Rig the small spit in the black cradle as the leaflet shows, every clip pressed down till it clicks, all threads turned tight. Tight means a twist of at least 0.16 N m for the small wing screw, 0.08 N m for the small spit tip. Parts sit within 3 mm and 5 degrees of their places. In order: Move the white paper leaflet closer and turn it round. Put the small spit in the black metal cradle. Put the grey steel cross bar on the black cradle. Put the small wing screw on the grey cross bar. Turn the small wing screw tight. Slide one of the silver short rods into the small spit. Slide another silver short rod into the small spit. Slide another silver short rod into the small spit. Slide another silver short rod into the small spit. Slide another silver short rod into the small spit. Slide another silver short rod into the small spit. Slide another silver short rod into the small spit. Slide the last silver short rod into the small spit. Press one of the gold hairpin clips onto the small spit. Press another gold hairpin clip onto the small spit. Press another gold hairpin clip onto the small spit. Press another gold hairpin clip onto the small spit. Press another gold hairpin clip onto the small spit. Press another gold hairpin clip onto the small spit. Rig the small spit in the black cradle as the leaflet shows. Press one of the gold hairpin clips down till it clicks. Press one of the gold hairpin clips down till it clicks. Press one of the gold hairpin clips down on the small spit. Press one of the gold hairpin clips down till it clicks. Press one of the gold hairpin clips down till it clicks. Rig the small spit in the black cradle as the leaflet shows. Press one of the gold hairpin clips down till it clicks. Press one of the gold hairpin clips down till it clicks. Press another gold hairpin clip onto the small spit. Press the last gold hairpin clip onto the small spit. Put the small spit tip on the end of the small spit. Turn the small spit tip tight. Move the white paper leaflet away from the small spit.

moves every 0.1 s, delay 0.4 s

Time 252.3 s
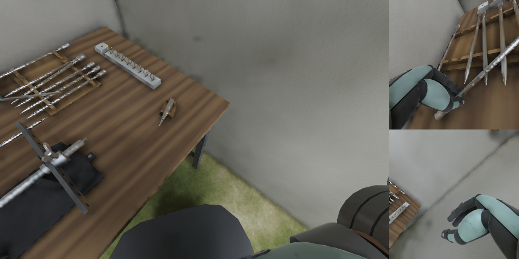C561 R536476334476594525435466567017t512525605i518554605m503554605e599503290 L353604324513599502513500401003t513469604i517454605m504454606e373554231

L491498498500500502500
L490498498
L491499498500500502500
L493499498
L496499498
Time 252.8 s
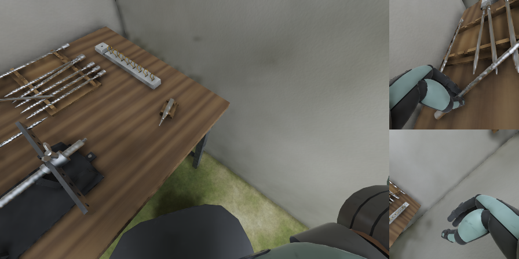C561 R536476334476594525435466567017t512525605i518554605m503554605e599503290 L347604323511599501512499401003t513469604i517454605m504454606e374555233

L499499499t501495499i500503499m500502499
Lt500498500i500501500m500501500
Lt500501500i500499500m500499500
Lt500501500i500499500m500499500
Lt500502500i500498500m500498500
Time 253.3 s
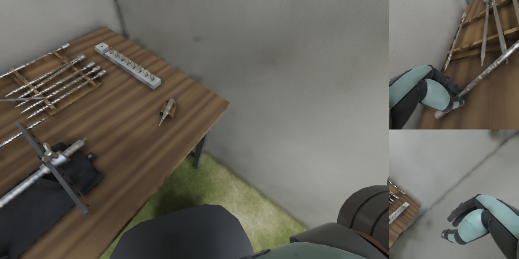C561 R536476334476594525435466567017t512525605i518554605m503554605e599503290 L342604323508600501512500401003t513469604i517454605m504454606e375555235

Lt500502500i500497500m500497500
Lt500505500i500493500m500493500
hold
Lt500503500i500496500
hold
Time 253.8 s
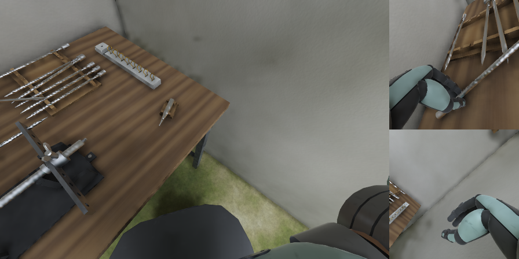C561 R536476334476594525435466567017t512525605i518554605m503554605e599503290 L342605323508600501512500401007t512472605i517452606m504452606e375556235

hold
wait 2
L501495498
L501491498
L502487499
L504484500
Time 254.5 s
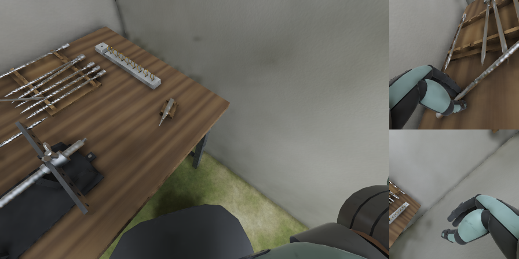C561 R536476334476594525435466567017t512525605i518554605m503554605e599503290 L342605323508600501512500401018t512476605i517446606m504445606e375556235

L510485500
L517488500
L521491501
L521492501
L517494501e499494499
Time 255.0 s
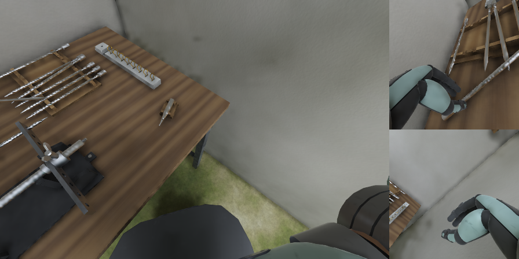C561 R536476334476594525435466567017t512525605i518554605m503554605e599503290 L343599323508600501512500401018t512476605i517446606m504445606e374553234

L511495500
L506497500
hold
L501498499
hold
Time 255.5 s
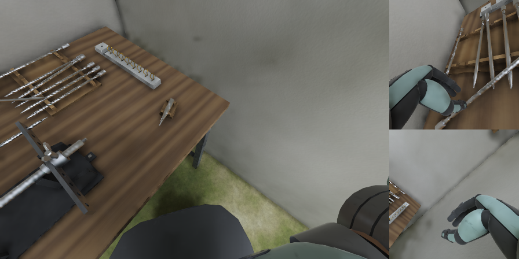C561 R536476334476594525435466567017t512525605i518554605m503554605e599503290 L353596324508600501513500401018t512476605i517446606m504445606e372550231

hold
L501500498500502500500
L502502498500504500500
L502506497501505501500
L502509496501505501500
L502510497500504500500
L502510498
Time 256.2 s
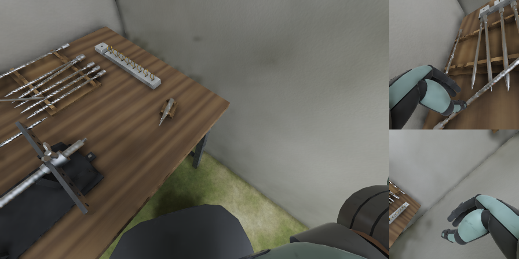C561 R536475334476594525435466567017t512525605i518554605m503554605e599503290 L354596324508600500511500401018t512476605i517446606m504445606e372549230

L502507499
L501503500
L501500499
hold
L501498499
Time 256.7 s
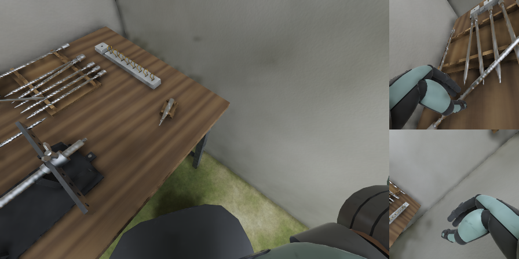C561 R536475334476594525435466567017t512525605i518554605m503554605e599503290 L355601323508600500504500400018t512476605i517446606m504445606e373552230

Lt500495500i500504500m500504500
Lt500493500i500506500m500507500
Lt500493499m500507499
Lt500493499i500506499m500507499
Lt500494500i500506500m500506500
Lt501498499i500502499m500501499
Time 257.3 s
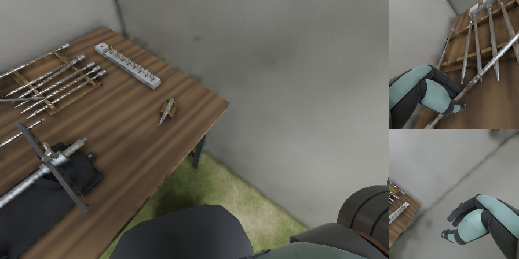C561 R536475334476594525435466567017t512525605i518554605m503554605e599503290 L355603323508600500504500400017t512475605i517447606m504446606e373553230

Lt501494497i500504498m500502498
Lt501493497
Lt501491498i500505499m500504499
Li500505499
hold
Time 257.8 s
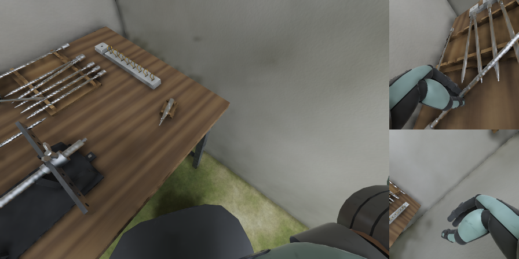C561 R536475334476594525435466567017t512525605i518554605m503554605e599503290 L355603323508600500504500400005t512470606i518453606m504453607e373553230

hold
hold
L501497499
L501495499
L501490499500500501500t501493497
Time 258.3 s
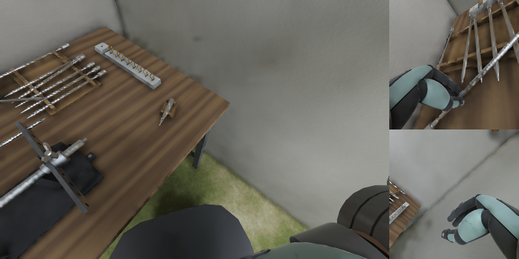C561 R536475334476594525435466567017t512525605i518554605m503554605e599503290 L355603323508600500504500400004t513469605i518453606m504453606e373553230

L501486499500500503500
L501482499500500505500m500503498
L502479499500500505500t500493498
L502475498500500506500
L502472499500500506500
L502471499500500504500
